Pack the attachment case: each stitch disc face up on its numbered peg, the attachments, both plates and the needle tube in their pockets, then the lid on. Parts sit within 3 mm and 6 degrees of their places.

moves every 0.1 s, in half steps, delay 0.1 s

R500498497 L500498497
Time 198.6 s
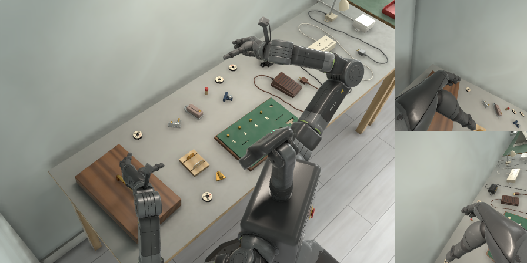C552 R535735523415550517534526590096t515488623i521606624m504606625r487607622l472604602e634742506 L464784437533546582594493467096t515512623i521394624m504394625r487393622l472396602e477828347

Lm500502500
Li498500500m500519499r500511501l500502501
Li496500500m500544485r500542494l502524507
Li495500500m502555462r502563467l506554496
Lm502540457r503550448l507560468
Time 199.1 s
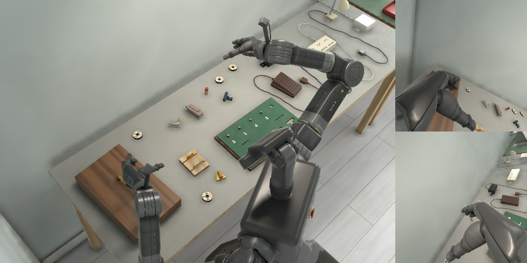C552 R535735523415550517534527590096t515488623i521606624m504606625r487607622l472604602e634742506 L464784437533546582594493467085t515512623i518395624m504429617r487424620l473412608e477828347

Li498500500m502517470l505537455
Ll501511465
Lm500501494l500500486
Lm500500495r500499495l500499494
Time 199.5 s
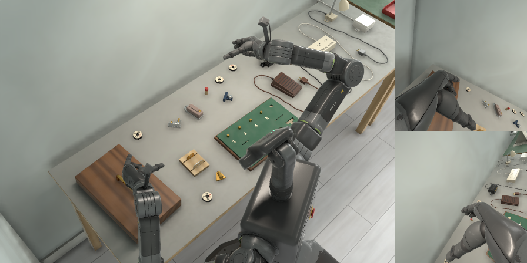C552 R535735523415550517534527590096t515488623i521606624m504606625r487607622l472604602e634742506 L464784437533546582594493467071t515512623i515395624m506457579r490461571l478462564e477828347

Rm500498500
Ri498500500m500481499r500489501l500498501
Ri496500500m500456485r500458494l502476507
Ri495500500m502445462r502437467l506446496
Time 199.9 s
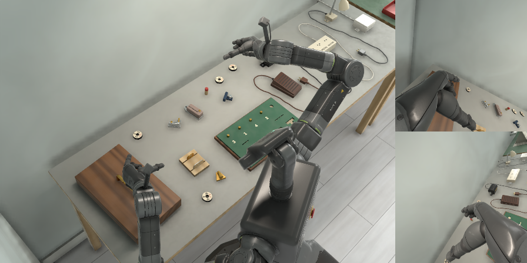C552 R535735523415550517534527590096t515488623i520606624m504593625r487599622l472602603e634742506 L464784437533546582594493467072t515512623i515394624m506457574r490460566l479461560e477828347

Rm502460457r503450448l507440468
Ri498500500m502483470l505463455
Rl501489465
Rm500499494l500500486
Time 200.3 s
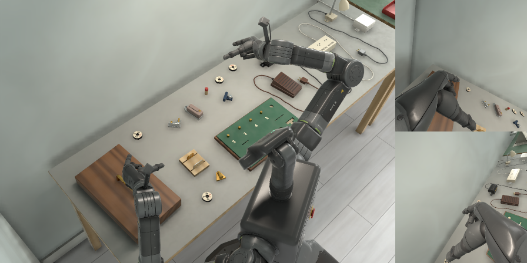C552 R535735523415550517534527590071t515488623i516605624m506544580r490539572l479538570e634742506 L464784437533546582594493467072t515512623i515394624m506457574r490460566l479461560e477828347

Ri500499500m500500495r500501495l500501494
R498492499501496498500t500506501i500494501 L498492493t500494501i500505501
R494484501501492498500t500511501i500489501 L495480483499500502500t500489501i500511501
R491482505503486497500t500512501i500486501 L488476464495498503500t500488501i500512501
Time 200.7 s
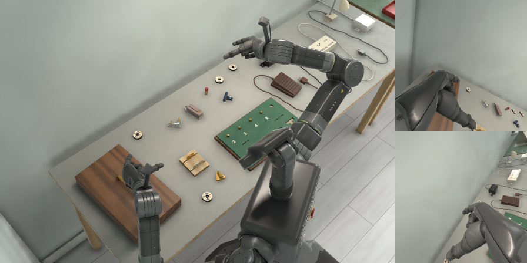C552 R535735523415551516533526591066t515491624i515601625m506543574r490540567l479539560e634742506 L463783436533546582594493467066t515509624i515398625m506457574r490460566l479461560e477827347

R487488507504478495500t500513500i500486500 L480482442493496505500t500487500i500512500
R482494509505472494500t500512500i500494500 L473490419489494507500i500503500
R479496514505466494500t500506500i500495500 L467494401487494507500t500489500i500512500m500500499r500500499l500500499
R477496515506464492500t500502500 L463496393485494509500t500497500i500504500m500499500r499500500l501500500
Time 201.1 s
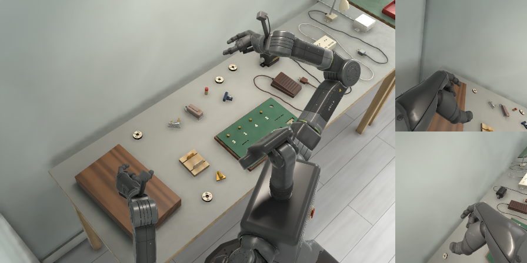C552 R532733525416554504519523596043t515507624i516586625m506543574r490540566l479539560e632744509 L459780424528552580595495470045t515494624i515410625m506457574r490460566l479461560e475824340

R476496517508462494500t500506500i500491500m500500499r500500499l500500499 L462498392485494509500t500493500i500507500m501500500r500500499
R476496514509462495500t500502500i500499500m501500500r500500499l501500500 L463504393485494509500t501480498i501517498m500500498r500500498l500500498
R476498514509462495500t500506500i500495500m500500499 L464512396485494506500t499500500i499500500m500500501r501500500l500500501
R476498517509464495500t500499500i500503500m500500501r500500501 L465526400485494506500t499506500i499495500m500500501r500500501l500500501
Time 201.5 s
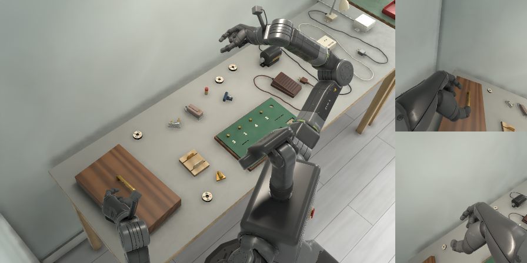C552 R528733527419558487497518598036t515511624i516580625m506543574r490540566l479539559e629750514 L452781405522561576597497474030t515484624i516422625m507456573r490460565l479461559e476820324

R476498517508464496500 L469544408487494507500e543520437
R475500515508462496500 L475562423488494506500t500504500
R476502514508462496500 L482574446492496504500
R476510517510464498500 L488572467495498503500
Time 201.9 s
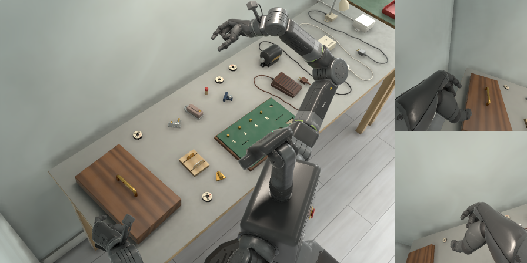C552 R523733530429562467468512594038t515510624i516583625m506543575r490540567l479539560e625752516 L444791385516569571598499479038t515489624i515417625m507456574r490460566l479461560e484823311

R476520517510464498500 L494564482
R475534515510462498500 L496548492
R475546515511462499500 L498534496
R475566515510464500500 L498518499
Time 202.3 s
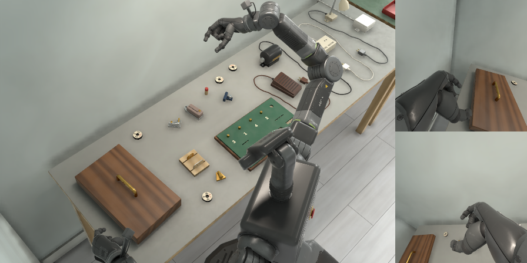C552 R518739533441566454444508583038t515510624i516583625m506543575r490540567l479539560e622753519 L443804381514570570598500479038t515490624i515417625m507456574r490460566l479461560e494831306

R476586514510466500500
R480600512507470501500 L501500498
R484608507507474501500
R488610506504480501500
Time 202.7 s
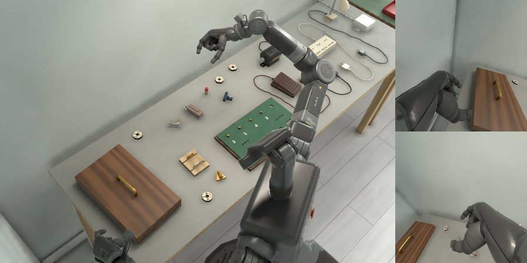C552 R514754536451569447429503570038t515510624i516583625m506543575r490540567l479539560e619763523 L443805381514570570598500479038t515490624i515417625m507456574r490460566l479461560e496832306

R492610504504486501500
R493610502503490500500
R494610501503492500500
R496604502502494501500e498590493
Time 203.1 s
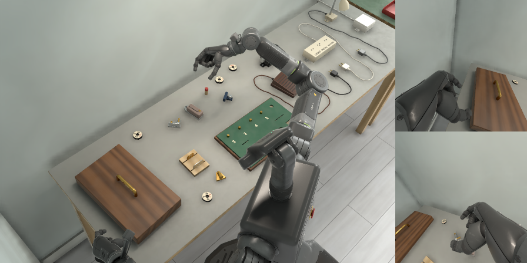C552 R512777537457570443421501561038t515510624i516583625m506543575r490540567l479539560e618780525 L443805381514570570598500479038t515490624i515417625m507456574r490460566l479461560e496832306

R497596500
R500580500
R500566497501498498500
R500546497
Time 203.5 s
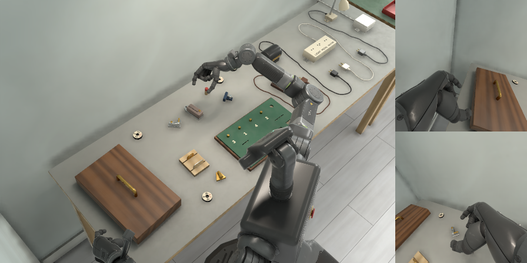C552 R512799538458570443419500559038t515510624i516583625m506543575r490540567l479539560e617797523 L443805381514570570598500479038t515490624i515417625m507456574r490460566l479461560e496832306

R500530497
R501516498
R501506498
hold
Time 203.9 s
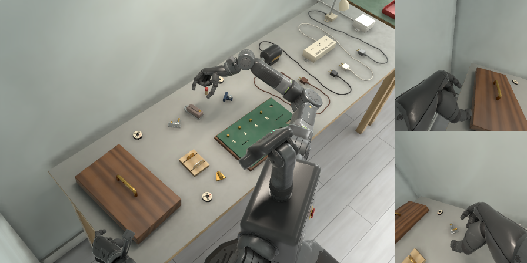C552 R512805538459571442419500558038t515510624i516583625m506543575r490540567l479539560e617802522 L443805381514570570598500479038t515490624i515417625m507456574r490460566l479461560e496832306

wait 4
R501496498
R500494497 L500498497
hold
hold
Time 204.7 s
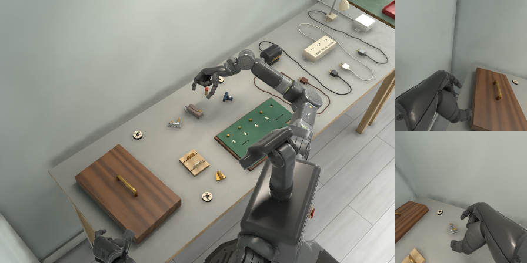C552 R512805537459571443419500558038t515510624i516583625m506543575r490540567l479539560e618802522 L443805381514570570598500479038t515490624i515417625m507456574r490460566l479461560e496832306

hold
R491486498
R479476494500496500500
R469476490502494501500e493434518
R469488493e487446516
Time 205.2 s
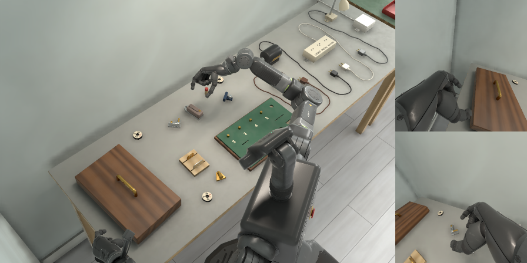C552 R510803537459571442419500558038t515510624i516583625m506543575r490540567l479539560e617798523 L443805381514570570598500479038t515490624i515417625m507456574r490460566l479461560e496832306

R470496496499496502500e471498510
R467496493499494502500e452536508
R458496492499492502500e435548507
R436496487500490500500e410550506
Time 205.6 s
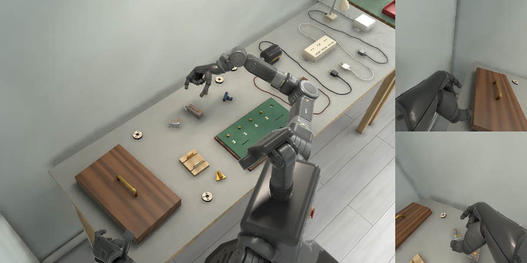C552 R503801536462570440416500554038t515510624i516583625m506543575r490540567l479539560e611795526 L443805381514570570598500479038t515490624i515417625m507456574r490460566l479461560e496832306

R414496482500488500500e384548504
R397496478500484500500e368534498
R390496477500482503500
R384504475500480503500
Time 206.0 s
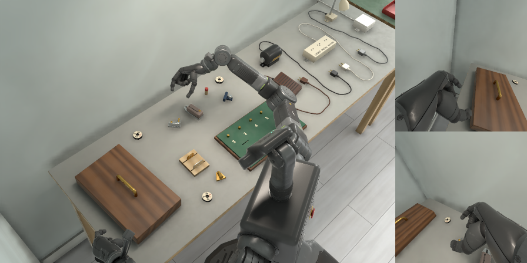C552 R490801534466570437412500548038t515510624i516583625m506543575r490540567l479539560e589804527 L443805381514570569598500479038t515490624i515417625m507456574r490460566l479461560e496832306

R385512476502482501500
R391530476500482500500
R401548479500484500500
R416572483500488503500
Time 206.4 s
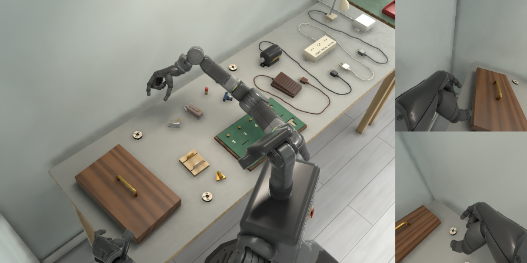C552 R464804529476570432406500533038t515510624i516583625m506543575r490540567l479539560e562804522 L443805381514570570598500479038t515490624i515417625m507456574r490460566l479461560e496832306

R433588487500492503500
R454598493502494501500
R470598496500496500500
R486586499
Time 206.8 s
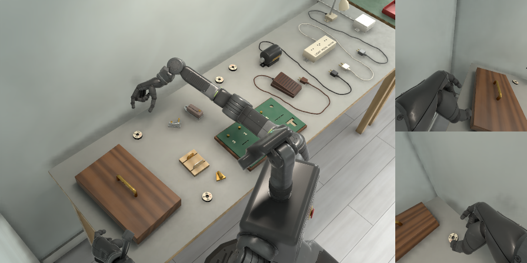C552 R449821525482570430403500525038t515510624i516583625m506543575r490540567l479539560e547805514 L443805381514570570598500479038t515490624i515417625m507456574r490460566l479461560e496832306

R494570498502500501500
R498550499502500501500
R500532500
R502516501
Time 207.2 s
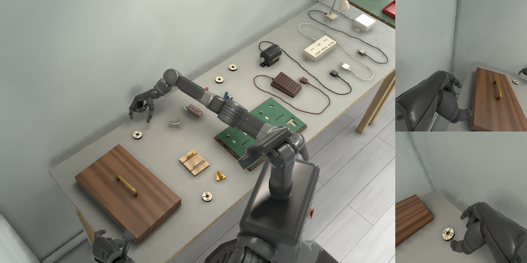C552 R447836525483570430403500524038t515510624i516583625m506543575r490540567l479539560e543808510 L443805381514570570598500479038t515490624i515417625m507456574r490460566l479461560e496832306

hold
R501498498
R501498498
hold
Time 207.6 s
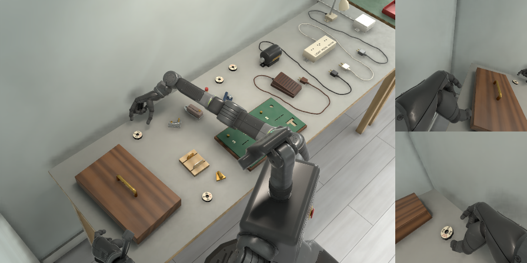C552 R447839525483570430403500524038t515510624i516583625m506543575r490540567l479539560e542808510 L443805381514570570598500479038t515490624i515417625m507456574r490460566l479461560e496832306

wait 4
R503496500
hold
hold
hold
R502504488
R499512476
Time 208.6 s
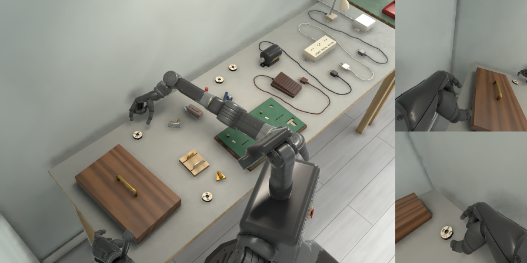C552 R447839525483570430403500524038t515510624i516583625m506543575r490540567l479539560e542808510 L443805381514570570598500479038t515490624i515417625m507456574r490460566l479461560e496832306

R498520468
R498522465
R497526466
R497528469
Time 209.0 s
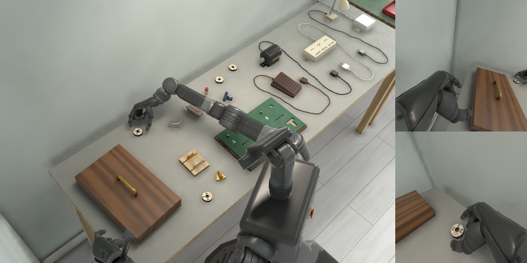C552 R446843519483570430403500524038t515510624i516583625m506543575r490540567l479539560e545813509 L443805381514570570598500479038t515490624i515417625m507456574r490460566l479461560e496832306

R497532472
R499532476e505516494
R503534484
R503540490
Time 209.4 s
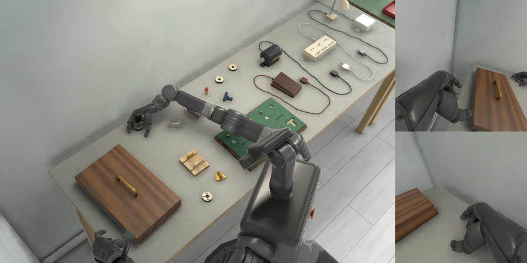C552 R445847514481570431403497525038t516510624i516583625m506543575r490540566l479539560e546817507 L443805381514570570598500479038t515490624i515417625m507456574r490460566l479461560e496832306

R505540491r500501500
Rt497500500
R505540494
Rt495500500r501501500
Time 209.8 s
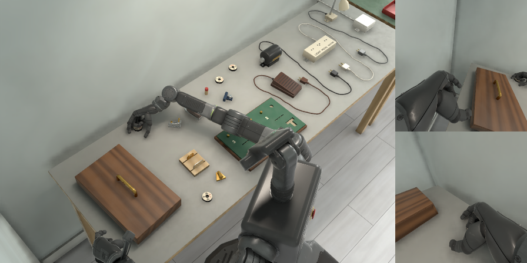C552 R445847514480571433403496525038t518510624i516583625m506543575r489540566l479539560e546817507 L443805380514570570598500479038t515490624i515417625m507456574r490460566l479461560e496832306

hold
R509530495t494500500
R517512495t494500500
R520504498t496505500i499494500
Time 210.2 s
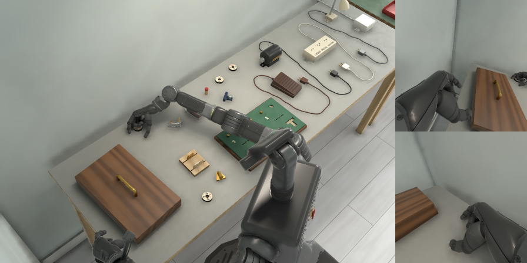C552 R445847514481571433403497524037t517511624i516583625m506543575r490541566l479539560e546818507 L443805380514570570598500479038t515490624i515417625m507456574r490460566l479461560e496832306

Rt498509500i499489500r500499500
Rt500511500i500488500
Rt500510500i500495500
Rt499503500i500495500
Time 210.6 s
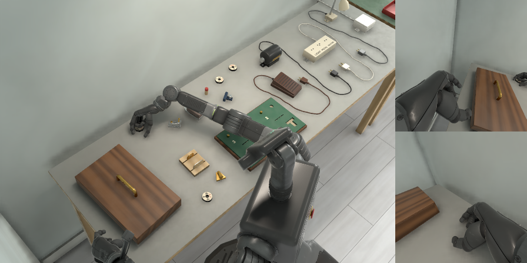C552 R446847514482570431403499524022t515521625i515572625m506543575r490540567l479539560e549819508 L443805381514570570598500479038t515490624i515417625m507456574r490460566l479461560e496832306

Rt500503500i500496500
Rt500502499m500500499r500500499
Rt500505499i501495499m500500497r500500497l500500498
Rt500505499i501495499m500500497l500500497
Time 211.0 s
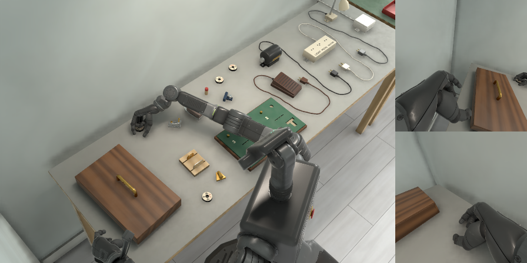C552 R447847514482570431403499524016t515525624i515568625m506543574r490540566l479539560e549819508 L443805381514570570598500479038t515490624i515417625m507456574r490460566l479461560e496832306

Ri500496499m500500497r501500497
Rm500500497r501500497l501500497
R504504501t499497501i499503501m500500502r500500502l500500502
Rr500500503l500500502
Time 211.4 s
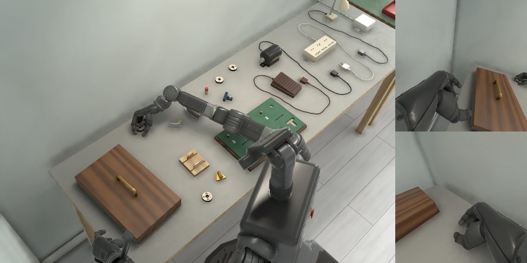C552 R447847514482570431403499524010t516529623i516564624m506543570r490540563l479539557e549819508 L443805381514570570598500479038t515490624i515417625m507456574r490460566l479461560e496832306

Rt500497501
Ri500501500m500500502r500501503l500500502
Rt500499500r500501503
hold
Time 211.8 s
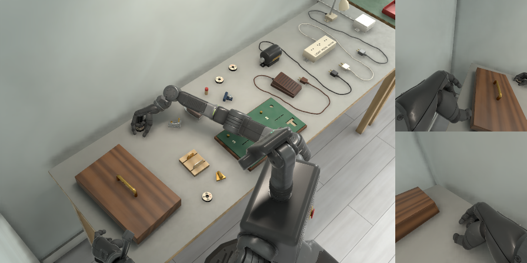C552 R447847514482570431403499524015t515526625i515568625m506543574r490540566l478539559e549819508 L443805381514570570598500479038t515490624i515417625m507456574r490460566l479461560e496832306

Rr500501502
Rr500501501
hold
Rr500501500
Rr500501499
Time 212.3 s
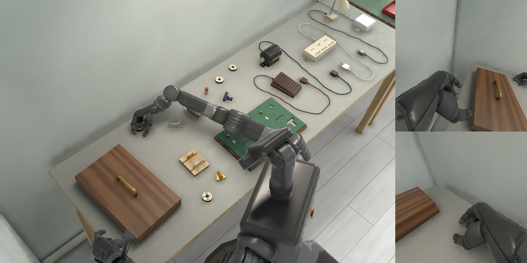C552 R447847514482570431403499524015t515526624i515568625m506543574r490541567l478539560e549819508 L443805381514570570598500479038t515490624i515417625m507456574r490460566l479461560e496832306

R503500500
R503486500
R505468507r501500499
R506448521497506500500r501499499
R511446537499512502500t500495500i500505500r500499499
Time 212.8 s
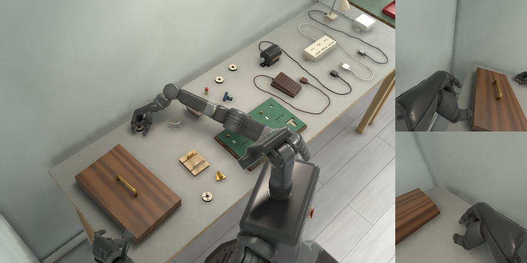C552 R447843515482570431403500525015t515526624i515568625m506543574r490541566l478539560e549818509 L442805381515570570598500479038t515490624i515417625m507456574r490460566l479461560e496832306

R516464557500520500500t500490500i500510500
R517482571500522500500t500486500i500515500
R515494567500520500500t500489500i500511500
R512500549500516500500
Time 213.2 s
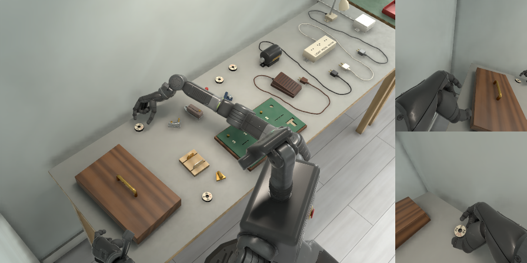C552 R450837527473569433407500537033t515514625i515580626m506543574r490540566l478539560e553815513 L443805381514570570598500479038t515490624i515417625m507456574r490460566l479461560e496832306

R509506530500512500500
R506508518
R503506505500502500500
hold
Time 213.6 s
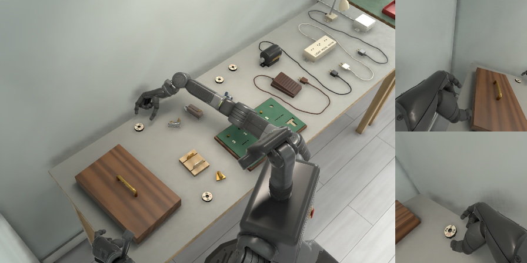C552 R451838532469569435410500543038t515510624i515584625m506543574r490540566l478539560e554815514 L443805381514570570598500479038t515490624i515417625m507456574r490460566l479461560e496832306

R501498498
hold
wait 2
R496502489
R490508477
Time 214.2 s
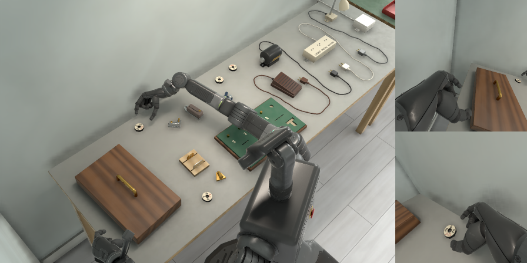C552 R451839533469569435410500544038t515510624i515584625m506543574r490540566l478539560e554815514 L443805381514570570598500479038t515490624i515417625m507456574r490460566l479461560e496832306

R484516466
R482522465
R485526467
R489530476t500503500i500497500
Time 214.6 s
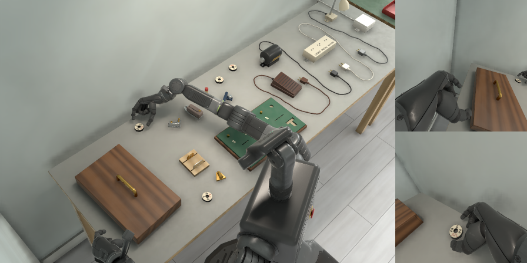C552 R447842526469569435410500543038t515510624i515584625m506543574r490540566l478539560e553817512 L443805381514570570598500479038t515490624i515417625m507456574r490460566l479461560e496832306

R494528485t500505500l501500499
R498518493t500507500i500495500m500500497r500500498l501500497
R501508498t500501500i500499500m500501500r500500501l501500500
Rm500500501r500500501l500500501
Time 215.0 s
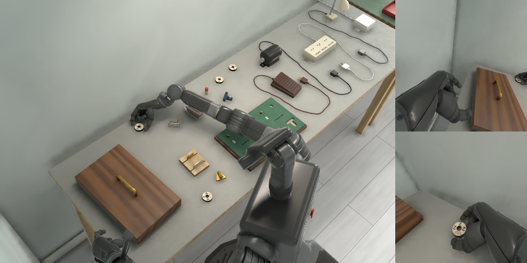C552 R446847524469569435410500543033t516514625i515580625m506543574r490540565l479539559e552820510 L443805381514570570598500479038t515490624i515417625m507456574r490460566l479461560e496832306

hold
Rt498501500i499497500
Rt498507500i499492500
Rt499504500i500494500
Rt499505499i500495499m500500498r500500499l500500499
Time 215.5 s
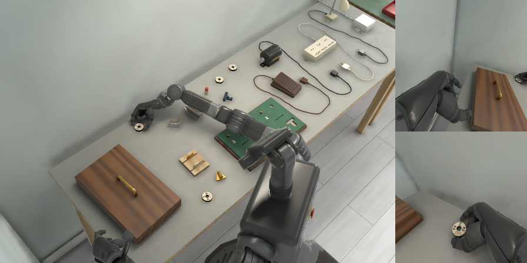C552 R446847524468569435410500544028t516517625i515577626m506543574r490540566l479539560e552820510 L443805381514570570598500479038t515490624i515417625m507456574r490460566l479461560e496832306

Rt499506499i500495499m500500497r500500497l501500497
Rm500500497
Rm500500497r500500497l501500497
hold
Ri500496500m500500497r500501497l500501498
